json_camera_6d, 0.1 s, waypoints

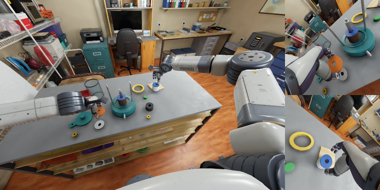R 112 -116 761, 0 71 71, -23 -69 69, 69, tips 15 5 125, 24 89 125, 6 88 126, -10 40 66, -21 39 60. L -251 92 536, 0 71 71, 22 69 -69, 60, tips 16 -9 124, 24 -84 125, 6 -84 125, -10 -43 56, -22 -42 51. Base. Camera 567, 0 -70 -71
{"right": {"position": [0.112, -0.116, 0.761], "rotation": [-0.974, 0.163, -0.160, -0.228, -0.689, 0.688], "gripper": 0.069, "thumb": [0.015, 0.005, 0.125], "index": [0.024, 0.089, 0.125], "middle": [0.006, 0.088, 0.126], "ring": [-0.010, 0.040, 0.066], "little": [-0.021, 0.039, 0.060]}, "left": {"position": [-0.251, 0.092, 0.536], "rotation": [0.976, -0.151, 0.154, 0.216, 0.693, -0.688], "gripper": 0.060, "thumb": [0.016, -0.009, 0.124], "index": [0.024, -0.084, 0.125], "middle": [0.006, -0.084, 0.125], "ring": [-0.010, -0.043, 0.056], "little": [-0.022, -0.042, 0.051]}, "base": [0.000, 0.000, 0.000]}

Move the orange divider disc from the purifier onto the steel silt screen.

{"right": {"position": [0.112, -0.116, 0.761], "rotation": [-0.972, 0.164, -0.166, -0.234, -0.690, 0.685], "gripper": 0.069, "thumb": [0.015, 0.004, 0.124], "index": [0.024, 0.089, 0.125], "middle": [0.006, 0.088, 0.126], "ring": [-0.010, 0.041, 0.066], "little": [-0.021, 0.039, 0.060]}, "left": {"position": [-0.272, 0.159, 0.572], "rotation": [0.974, -0.157, 0.161, 0.225, 0.691, -0.687], "gripper": 0.045, "thumb": [0.016, -0.031, 0.122], "index": [0.023, -0.073, 0.125], "middle": [0.006, -0.072, 0.123], "ring": [-0.010, -0.043, 0.056], "little": [-0.022, -0.042, 0.051]}, "base": [0.000, 0.000, 0.000]}
